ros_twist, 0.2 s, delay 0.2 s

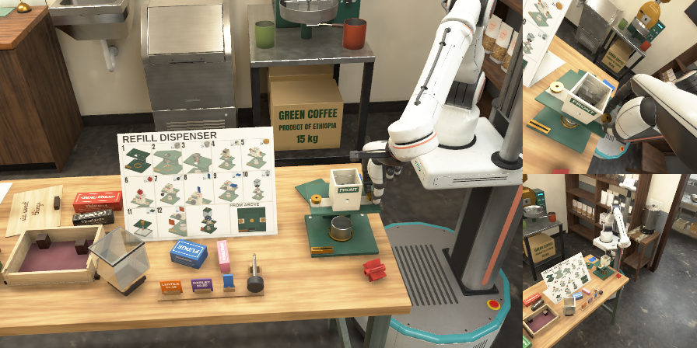R 398 345 153, 1 1 -100, 0 -100 -1, 9, tips 16 45 178, 26 86 179, 9 63 107, -13 58 96, -30 56 85. Base. Camera 705 1273 940, -2 -80 -61, -100 5 -3

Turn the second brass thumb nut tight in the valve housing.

twist: {linear: {x: 0.000, y: 0.000, z: 0.000}, angular: {x: 0.00, y: 0.00, z: 0.00}}
gripper: {position: 0.015}
thumb: {thumb_x: -0.015, thumb_y: -0.071, thumb_z: 0.012}
index: {index_x: -0.004, index_y: 0.071, index_z: 0.012}
middle: {middle_x: 0.000, middle_y: 0.000, middle_z: 0.000}
ring: {ring_x: 0.000, ring_y: 0.000, ring_z: 0.000}
little: {little_x: 0.000, little_y: 0.000, little_z: 0.000}
cmd_vel: {linear: {x: 0.000, y: 0.000}, angular: {z: 0.00}}
